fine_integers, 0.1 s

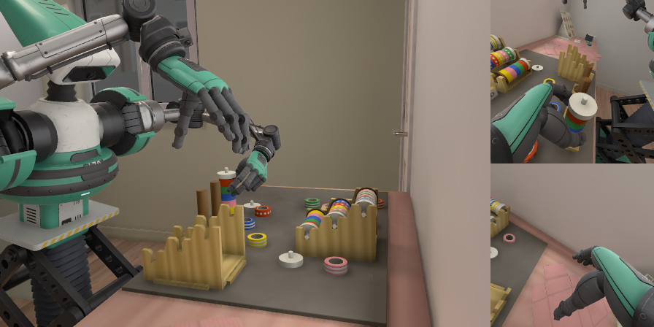R 553 -183 1159, 0 0 -100, 100 0 0, 96, tips 15 -12 123, 21 106 124, 4 106 125, -13 107 122, -28 104 102. L 353 277 954, -59 -48 -65, -61 79 -3, 64, tips 15 -7 124, 24 -86 125, 6 -86 125, -10 -40 66, -22 -39 59. Base. Camera 878 -763 1260, -41 89 -20, 91 41 -4
55302,-18348,115896,-22203,-22210,8,9600,1496,-1205,12306,2111,10565,12424,395,10633,12532,-1254,10669,12162,-2815,10437,10222,35302,27736,95445,7267,-21949,3723,6400,1476,-718,12428,2402,-8600,12522,630,-8635,12523,-1000,-4005,6618,-2150,-3935,5940,0,0,0

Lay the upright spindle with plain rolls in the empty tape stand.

55326,-18361,115872,-22201,-22209,10,9600,1492,-1200,12307,2112,10562,12425,393,10631,12533,-1256,10666,12164,-2816,10434,10224,35427,27843,94613,7318,-20325,4281,6435,1440,-732,12432,2400,-8619,12522,623,-8712,12448,-1006,-4009,6566,-2095,-3944,5898,-3,5,-2
